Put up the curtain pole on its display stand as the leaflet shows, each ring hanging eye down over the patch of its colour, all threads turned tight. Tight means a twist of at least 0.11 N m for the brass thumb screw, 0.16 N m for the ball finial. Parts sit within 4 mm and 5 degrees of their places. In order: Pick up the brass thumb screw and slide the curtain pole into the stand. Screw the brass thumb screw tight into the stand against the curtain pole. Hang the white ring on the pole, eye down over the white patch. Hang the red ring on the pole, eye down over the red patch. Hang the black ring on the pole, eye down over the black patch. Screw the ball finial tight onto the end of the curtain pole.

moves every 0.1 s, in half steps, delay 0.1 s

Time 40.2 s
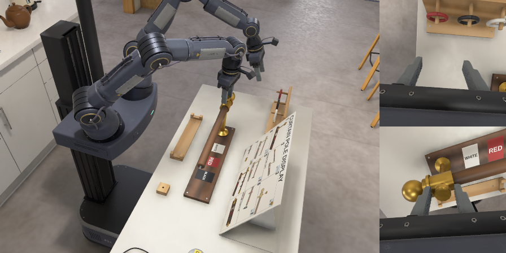C544 R542707507500600500469500405039e476633467 L587712557532594488466500406070e499624579

R498500498500382500500
R498498500500382500500
R498498498500382500500
R496498498500382500500
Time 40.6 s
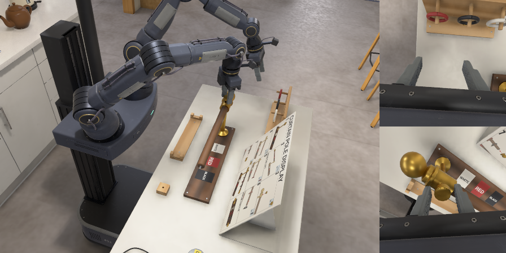C544 R543707506500600500562500422039e478636463 L587712557532594488466500406070e499623579

R498498498500384500500e513522479
R498498500500380498500
R498500498500380500500
R496500500500382500500
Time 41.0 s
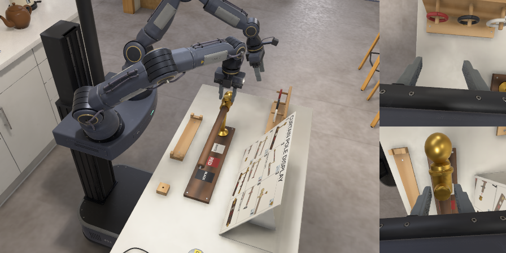C544 R543707506500600500600500497039e480640459 L587712557532594488466500406070e499623579

R498500500500382500500
R498498498500386500500
R498498498500404500500
R496498500500430498500e508516490
